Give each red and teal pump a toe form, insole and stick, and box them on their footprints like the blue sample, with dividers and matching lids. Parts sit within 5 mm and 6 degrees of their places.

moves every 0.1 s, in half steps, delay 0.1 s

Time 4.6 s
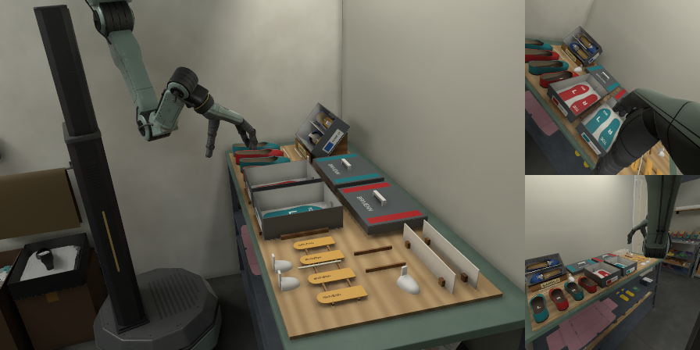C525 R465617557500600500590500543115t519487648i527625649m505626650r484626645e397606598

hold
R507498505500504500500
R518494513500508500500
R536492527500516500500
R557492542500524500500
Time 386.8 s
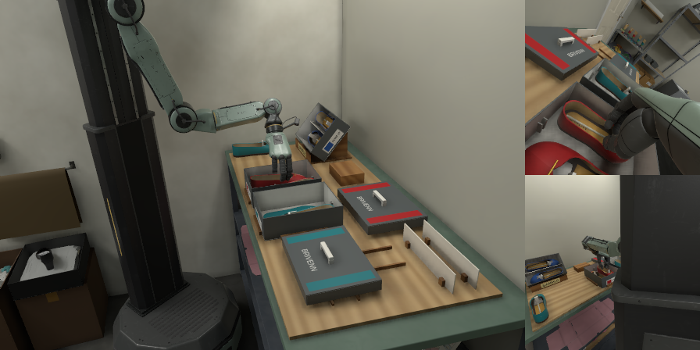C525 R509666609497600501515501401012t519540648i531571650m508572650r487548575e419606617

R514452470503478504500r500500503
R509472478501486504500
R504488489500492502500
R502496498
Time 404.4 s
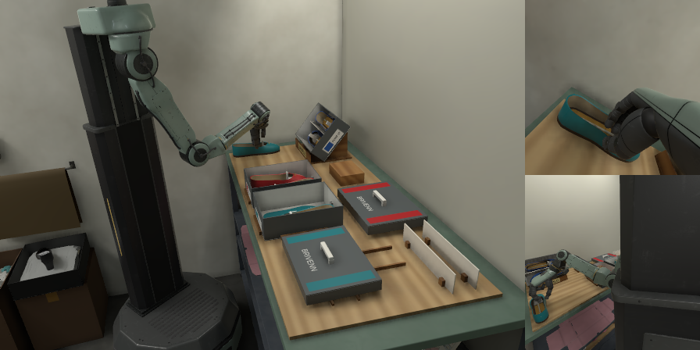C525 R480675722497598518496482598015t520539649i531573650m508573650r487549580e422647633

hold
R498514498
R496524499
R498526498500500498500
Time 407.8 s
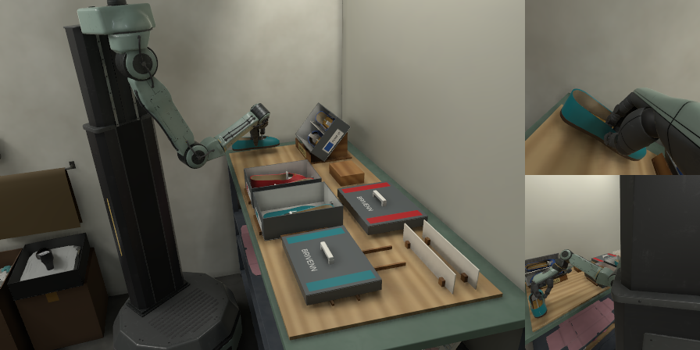C525 R480672721496596526496474596000t520546648i531564650m508564650r486551567e420647630

R500496500
R500490500
R502484498502500502500
R505484491
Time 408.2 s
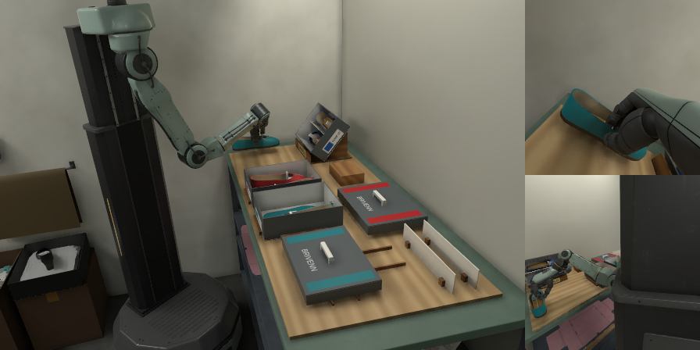C525 R480671722496596526496474596000t520546648i531564650m508564650r486551567e420647630

R511484482500504502500
R523476466500506500500
R535468448500510500500
R546464430500512500500
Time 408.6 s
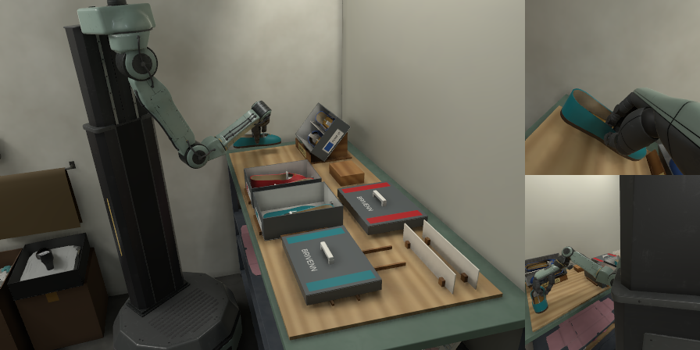C525 R484666716496596527499473596000t520546648i531564650m508564650r486551567e422647628

R553464421500514500500
R556464417500516500500
R556466417500516502500
R556466417500514500500
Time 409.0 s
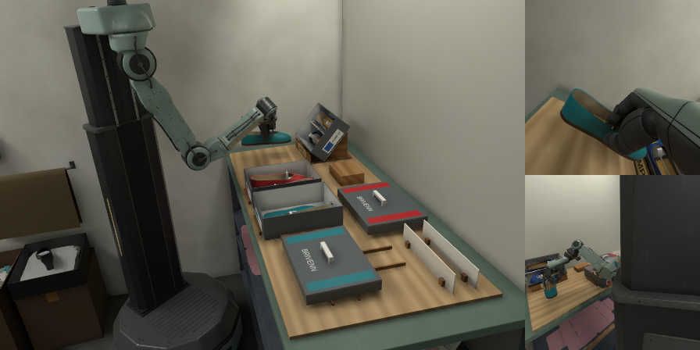C525 R494659701499596528509472596000t520546648i531564650m508564650r486551567e424647624

R556466419498514500500
R551474425498514500500
R543482437498512500500
R530488455500508500500
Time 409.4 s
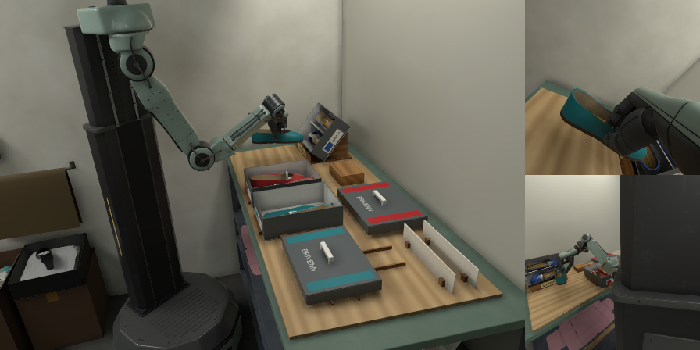C525 R506653683501596528519473594000t520546648i531564650m508564650r486551567e430646619

R516494473500504500500
R506498489
hold
R500500500
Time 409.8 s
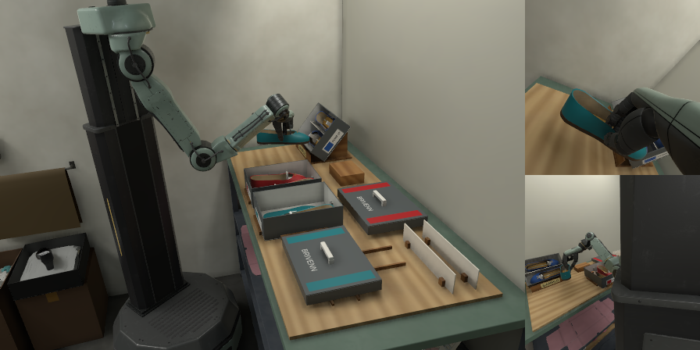C525 R510651676502596527523473593000t520546648i531564650m508564650r486551567e432645617

hold
hold
R500498500 B500500495
B500500487
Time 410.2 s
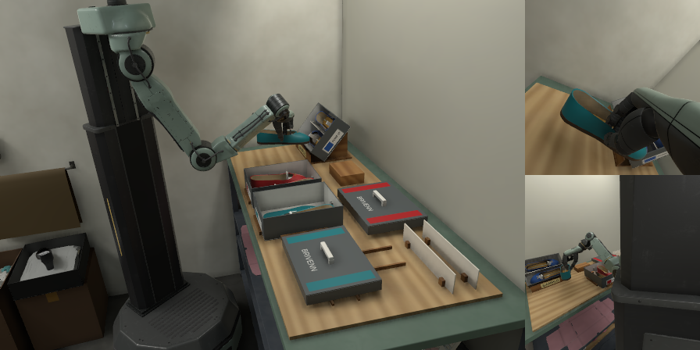C525 R510652676502596527523473593000t520546648i531564650m508564650r486551567e432645617

B500500477
R500498498500502500500t502511496i498493497 B500500468
B500500460
R500498498 B500500453
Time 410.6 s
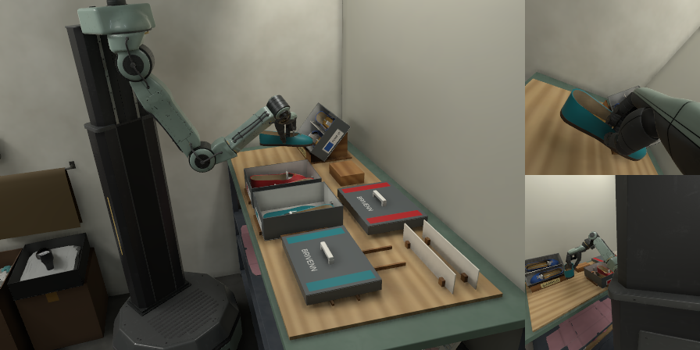C525 R514652665505596526531473591000t520546648i531564650m508564650r486551567e431645611

B500500446
R500498498 B500500442
B500500439
R500498498 B500500436
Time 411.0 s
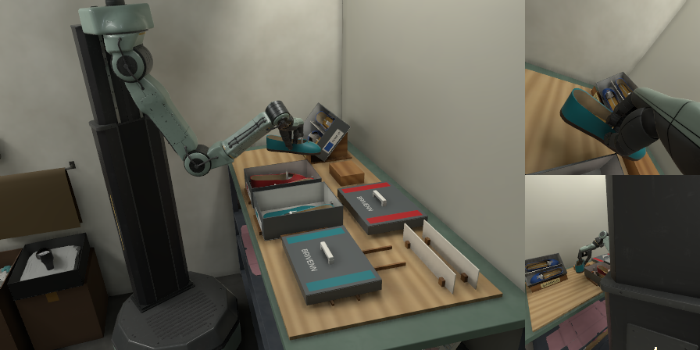C525 R520652641509596525546473585000t520546648i531564650m508564650r486551567e429645602

B500500435
B500500436
B500500438
B500500442
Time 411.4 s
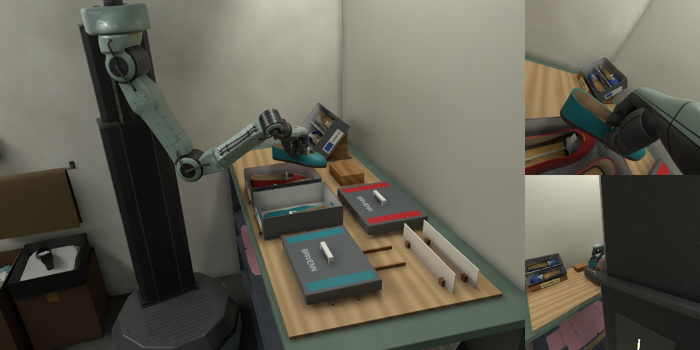C525 R521652615513596524560473576000t520546648i531564650m508564650r486551567e425645593

B500500446
B500500452
B500500459
B500500468
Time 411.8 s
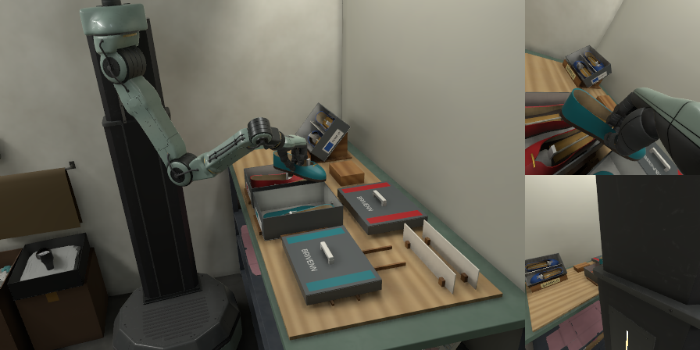C525 R518651591517596521572473564000t520546648i531564650m508564649r486551567e419645585

R500500502 B500500476
B500500485
R501498504 B500500494
B503500499
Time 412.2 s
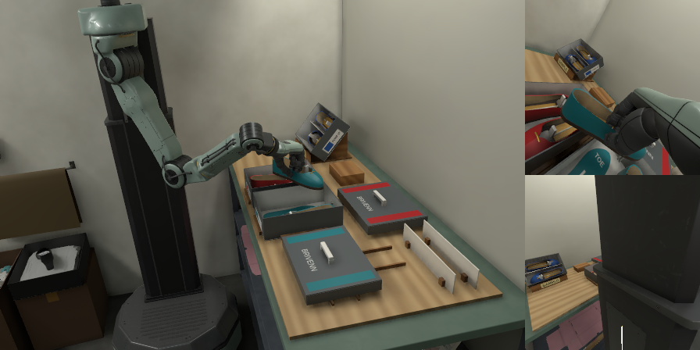C525 R515652580519596520577473558000t520546648i531564650m508564649r486551567e416645582

B508500500
B515500501
B521500501
B527500500
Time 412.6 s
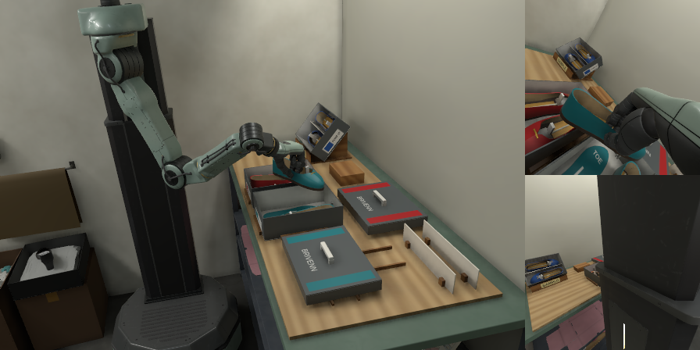C525 R515651577519596519577473559000t520546648i531564650m508564650r486551567e417645579

B532500500
B537500500
B542500500
B546500500
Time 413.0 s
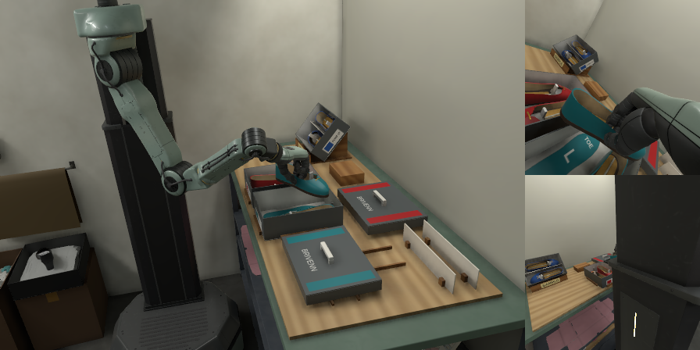C525 R518651564519596519577473559000t520546648i531564650m508564650r486551567e419645565

B550500500
B554500500
B557500500
B560500500
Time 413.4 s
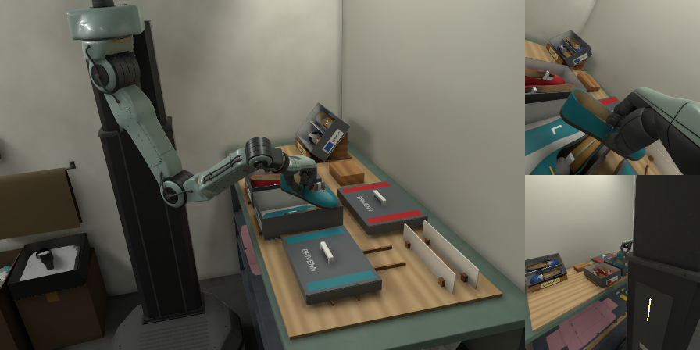C525 R522651539519596519577473559000t520546648i531564650m508564650r486551567e424645537

B562500500
B564500500
B564500500
B565500499
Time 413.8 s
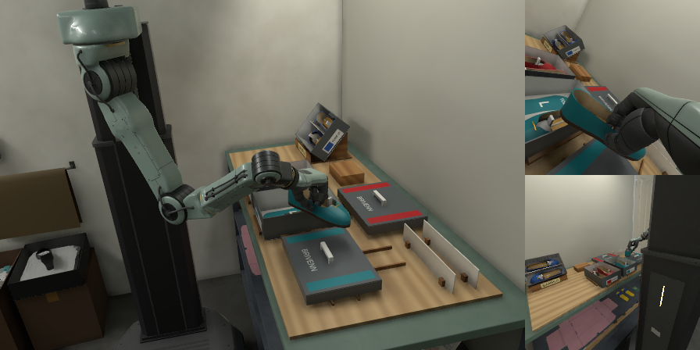C525 R526652515519596519577473558000t520546648i531564650m508564650r486551567e428645517

B564500499
B563500500
B562500500
B561500500
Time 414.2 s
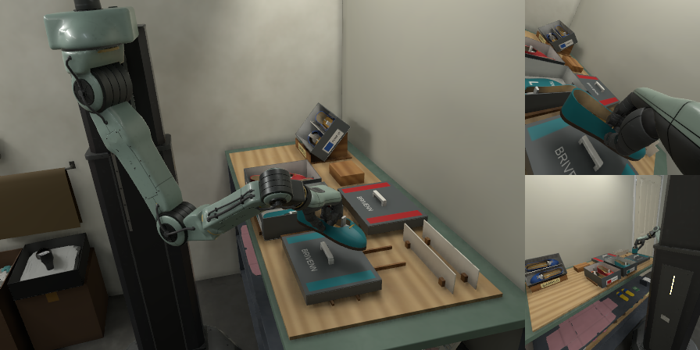C525 R531652487519596520577473558000t520546648i531564650m508564650r486551567e433645489

B558500500
B555500500
B551500500
R498498502 B547500500
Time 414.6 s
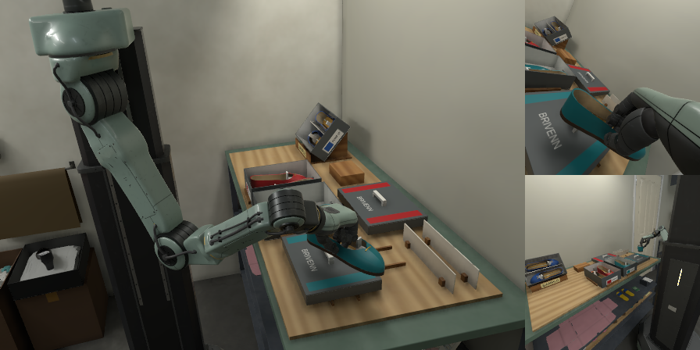C525 R536652461519596520577473558000t520546648i531564650m508564650r486551567e437645464

B543500500
B539500500
B533500500
B527500500
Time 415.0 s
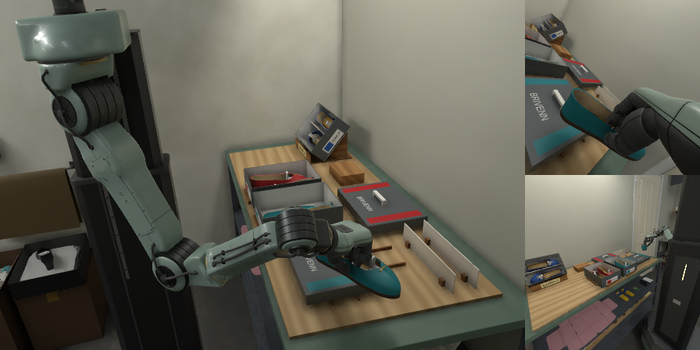C525 R539652440519596520577473558000t520546648i531564650m508564650r486551567e441645441

B522500499
B517500500
B510500500
B504500500
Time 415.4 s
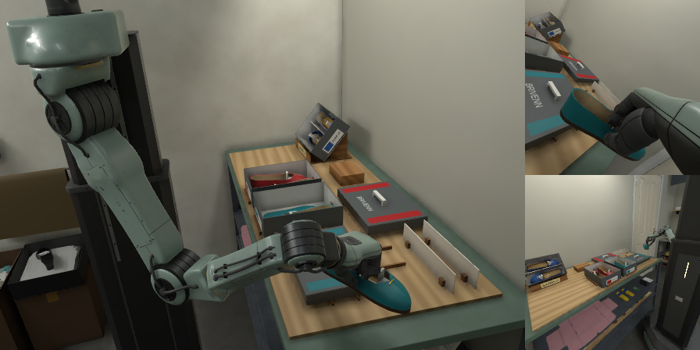C525 R541652432519596520577473558000t520546648i531564650m508564650r486551567e442645434

B501500503
B500500509
B500500517
B500500524
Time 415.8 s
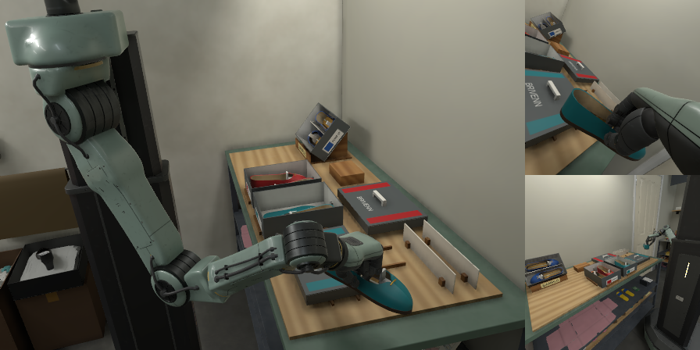C525 R541651433519596520576473559000t520546648i531564650m508564650r486551567e443645434

B500500531
R500498502 B500500537
B500500543
R500498502 B500500548
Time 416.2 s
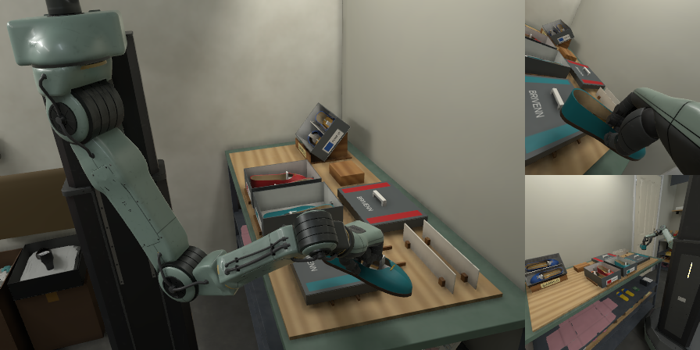C525 R544652446517596521570473566000t520546648i531564650m508564650r486551567e446645438

B500500553
Rt502510497i499494498 B500500557
R498498500500498498500 B500500561
B500500563
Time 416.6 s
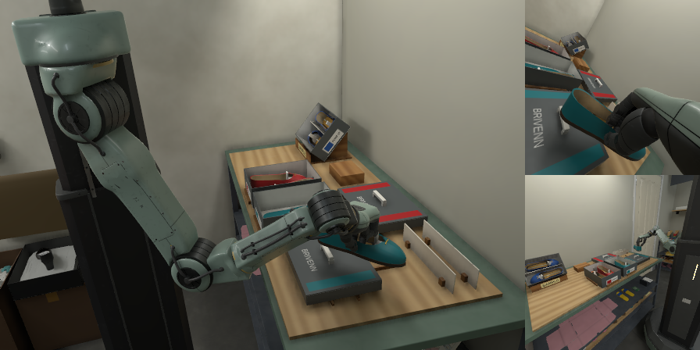C525 R547652469513596524559473576000t520546648i531564650m508564650r486551567e452645446

B500500565
R500500500 B500500567
B500500568
B500500568
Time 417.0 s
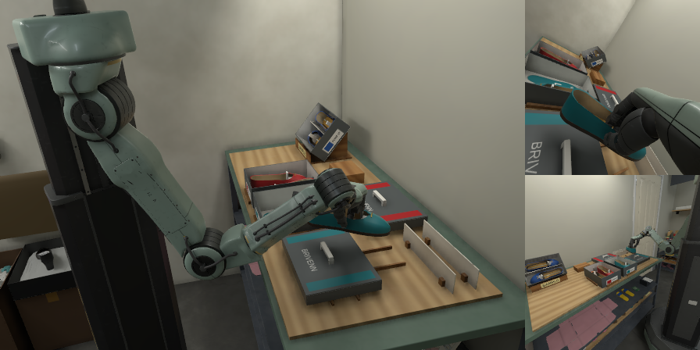C525 R544652502508596526540473588000t520546648i531564650m508564649r486551567e457645460

B500500566
B500500564
B500500562
B500500559
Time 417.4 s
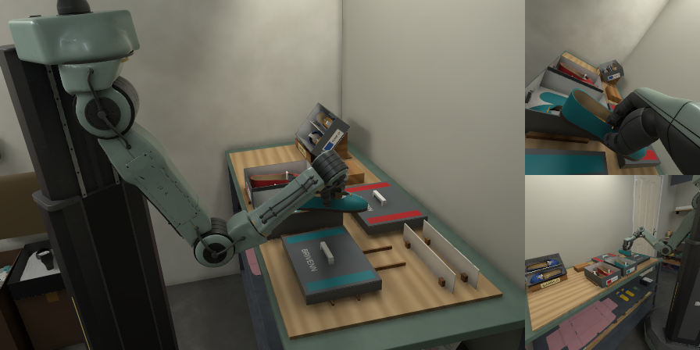C525 R536652531502596527521473594000t520546648i531564650m508564649r486551567e458645471

B500500555
B500500551
B500500546
B500500540
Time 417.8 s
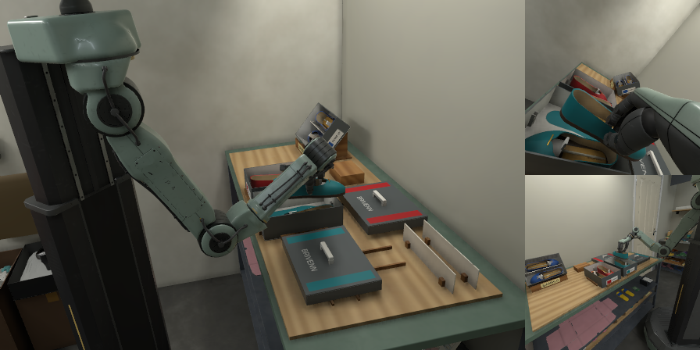C525 R526652550498596527507473596000t520546648i531564650m508564649r486551567e458645478

R500498498 B500500534
B500500527
B500500520
R502498498 B500500513
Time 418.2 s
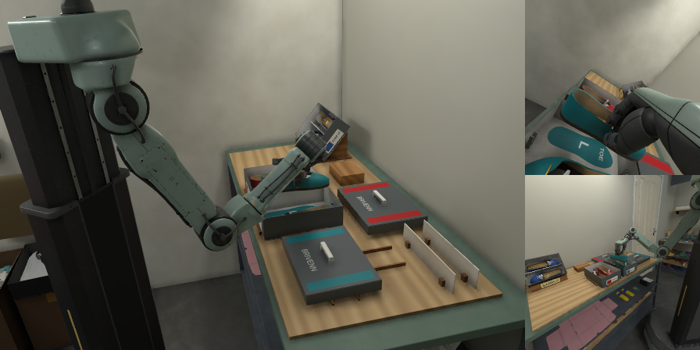C525 R516652564495596527496473596000t520546648i531564650m508564649r486551567e457645485

B500500507
hold
R500498498500502502500
hold
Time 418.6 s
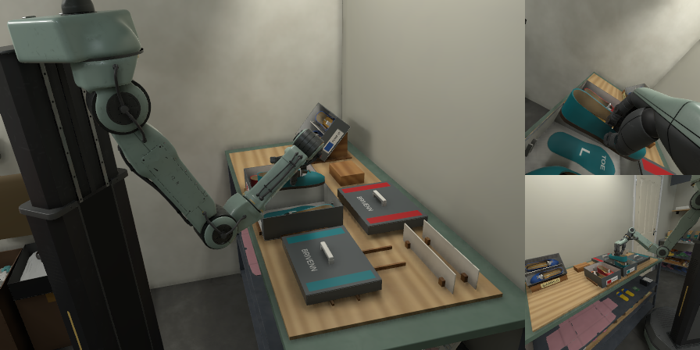C525 R514652566495596527494473596000t520546648i531564650m508564649r486551567e457645486

hold
R500510500
R502520502
R502524502
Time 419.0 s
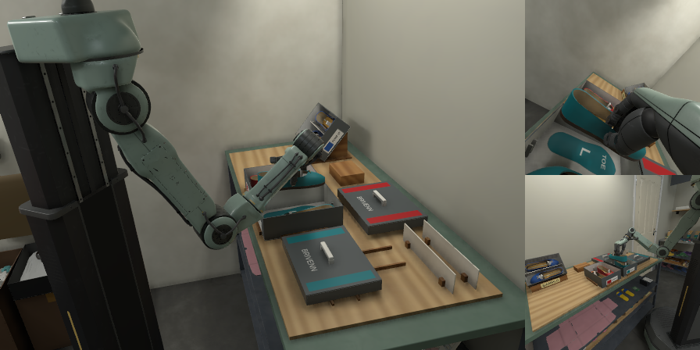C525 R515652566494596527495473596000t520546648i531564650m508564649r486551567e457645486

R500522500
R500514500500500500500
hold
hold
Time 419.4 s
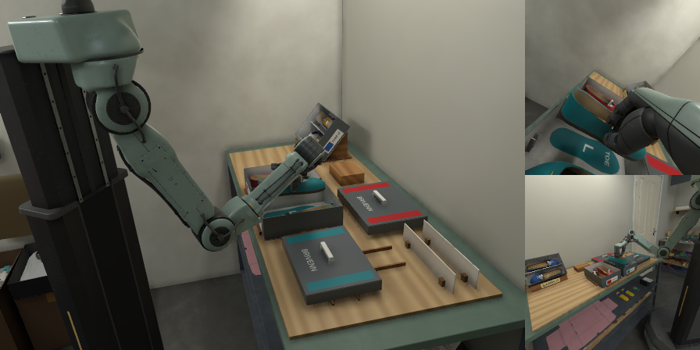C525 R515657566494596526495473596000t520546648i531564650m508564649r486551567e456646485

hold
hold
hold
R498496498
hold
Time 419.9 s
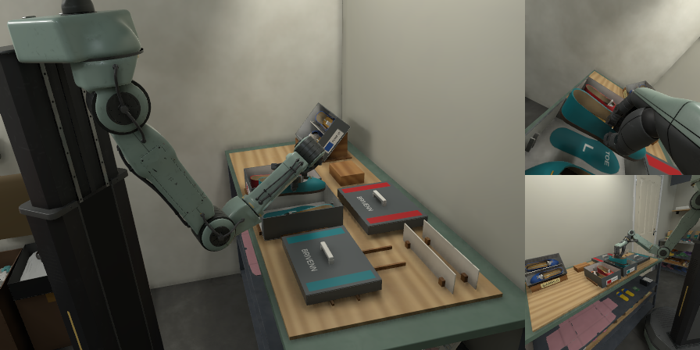C525 R515657566494596526495473596000t520546648i531564650m508564649r486551567e456646485

hold
hold
R498510502502500498500
R498524502501500494500
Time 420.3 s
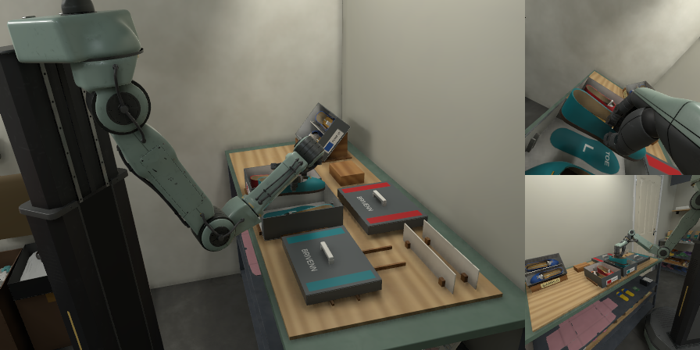C525 R515657566494596526495473596000t520546648i531564650m508564649r486551567e456646485

R498536500
R498544500
R500548500
R500548500
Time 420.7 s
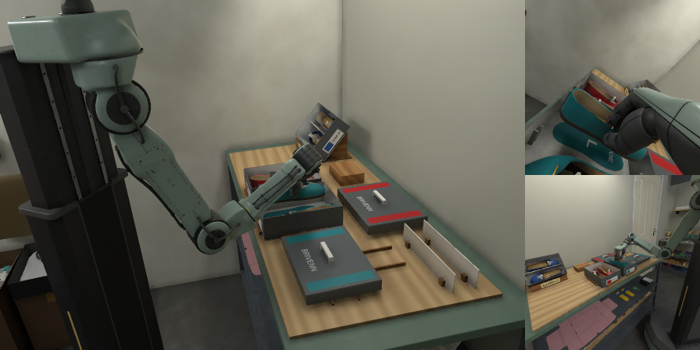C525 R514665566497596526494473596000t520546648i531564650m508564649r486551567e452647484

R500548498
R500544498
R500532500498500498500
R500518500494500499500
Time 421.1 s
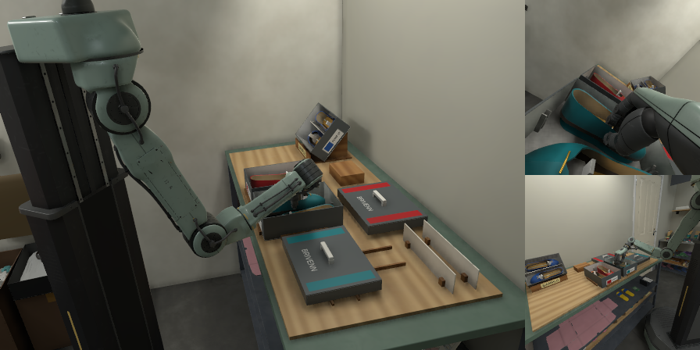C525 R515676566497596526494474596000t520546648i531564650m508564649r486551567e450648482

R498508502491500497500
R498502502491500497500
R498500502491500497500
R500500502490500498500
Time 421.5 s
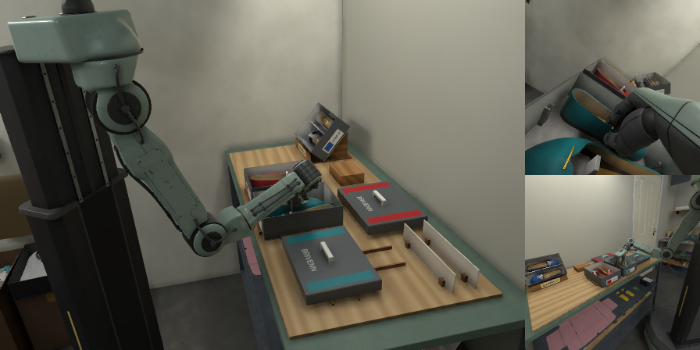C525 R514679566498598520494480598000t520546648i531564650m508564649r486551567e450648484

R500502502490500498500
R500502502490500500500
R498502500492500499500
R500502500491500497500
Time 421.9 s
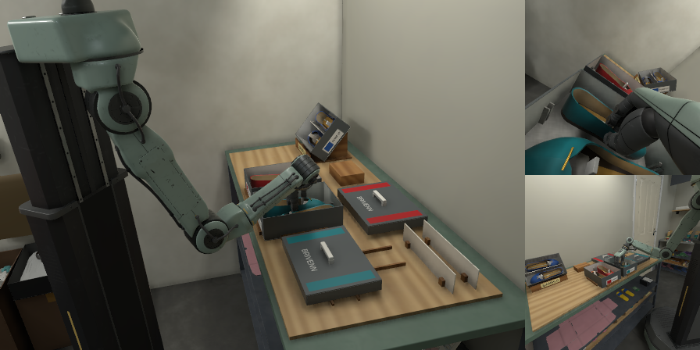C525 R515679566499599513494487599000t520546648i531564650m508564649r486551567e451647485

hold
hold
hold
R499500504492500499500t500505499i499497499m499497499
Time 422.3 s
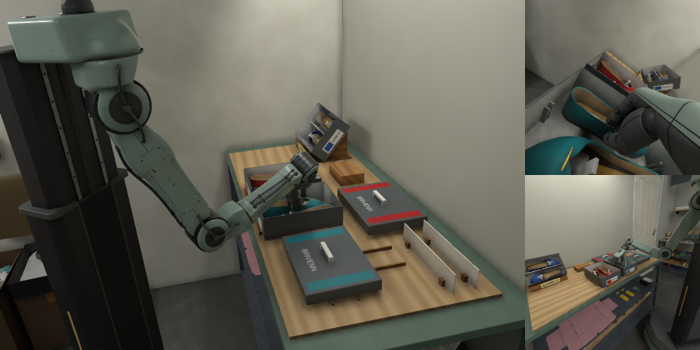C525 R515680566500600509494491599000t520546648i531563650m508564649r486551567e451647486

R497500507483500496500t499500500i500499500m500499500
Rt500500499i500501500m500501500
R500498502496500499500t500500499
R500498500t501500500i500502500m500502500
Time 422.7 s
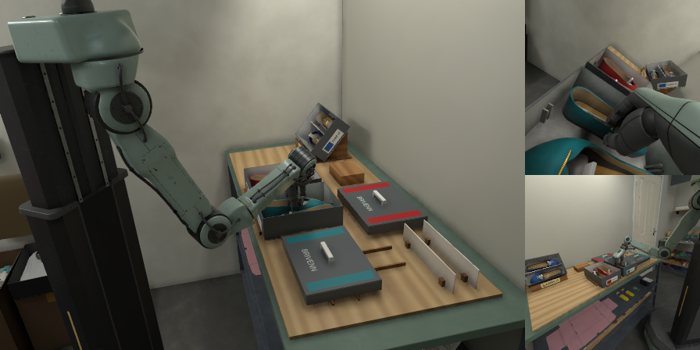C525 R514680567502600502494498600002t520544648i531564650m508564650r486551567e453646489

R500496498t500499500i500502500m500502500
R500484498t500496500i500504500m500504500
R504466497500502500500t500497500
R514448488500506500500t500499500
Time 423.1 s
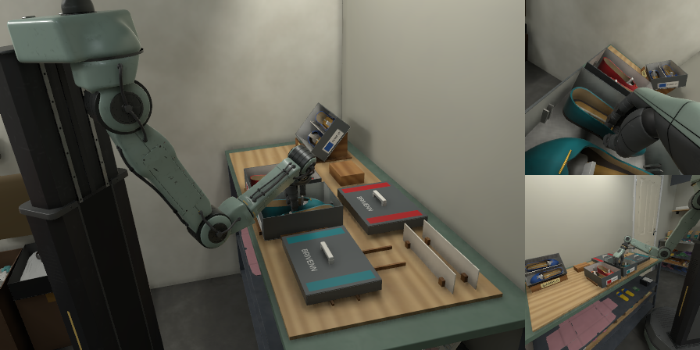C525 R514678567502600501494499600006t520542648i531567650m508567650r486551567e453646489

R527438476500512500500t500501500i500501500m500501500r500500501
R548442456502522502500i500503500m500502500r500498506
R568452441502532502500t500500501m500502500r500497508
R578458431502538500500m500502500r500497508
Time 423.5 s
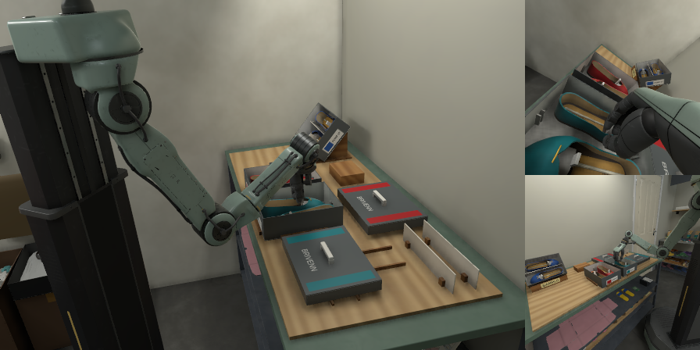C525 R523665560502600502507497600010t520541648i531570650m508570650r487550571e458644488

R582462427502540500500t500499500r500499506
R584476426502540500500r500500504
R586488426502540500500
R585498424502540498500
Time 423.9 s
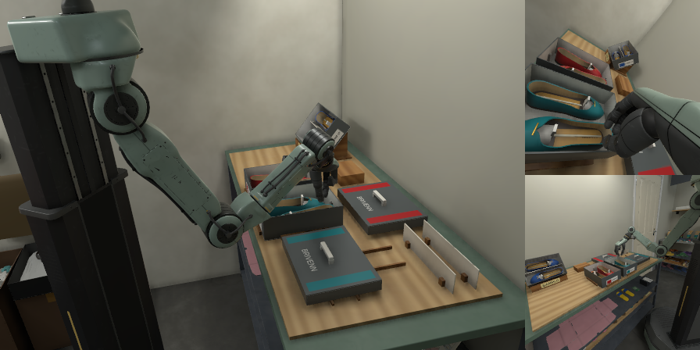C525 R541658544502600504536495593012t520541648i531572650m508572650r487548578e464643482

R585504424502542498500r500500501
R585510424502542498500
R585510424500540498500
R585510424500540498500
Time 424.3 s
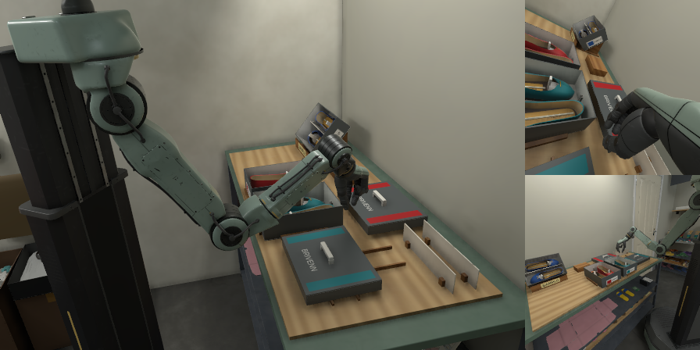C525 R557659529504600505560494580012t520540648i531572650m508572650r487548579e467642479

R588510426501542496500
R586512426501542496500
R586510426499542496500
R585512424499542496500
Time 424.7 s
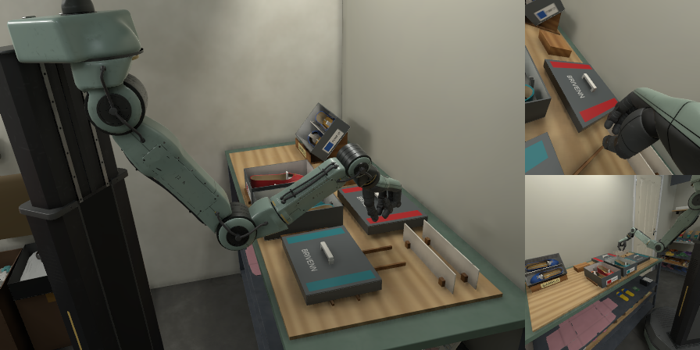C525 R576661512506600505582492557012t520540648i531572650m508572650r487548580e473639475

R584512426501540496500
R578520431501538496500
R570526441499534496500
R549528460497522496500
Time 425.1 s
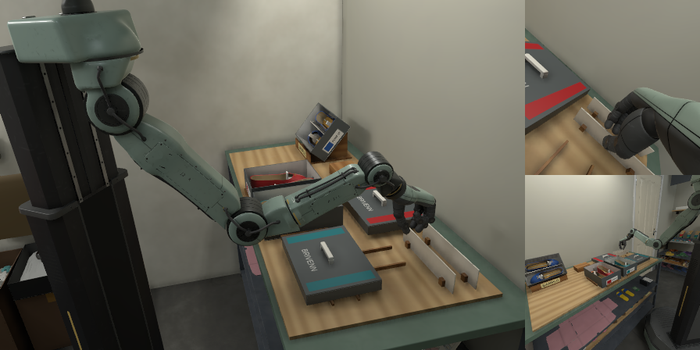C525 R597664494509600504596491527012t520540648i531572650m508572650r487548580e482632471

R525526480497512496500
R509518493500506498500
hold
hold
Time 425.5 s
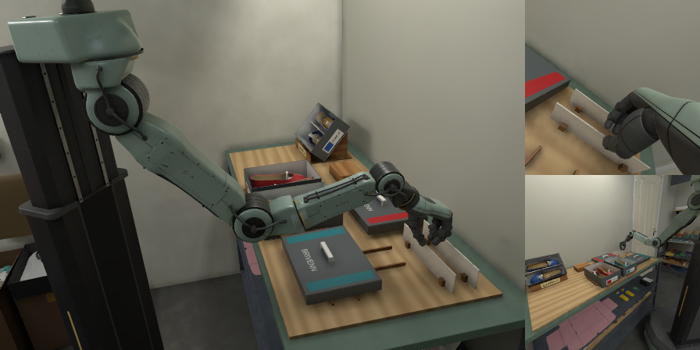C525 R602669490510599503598490518012t520540648i531572650m508572650r487548580e483631471

hold
hold
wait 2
R500502500
hold
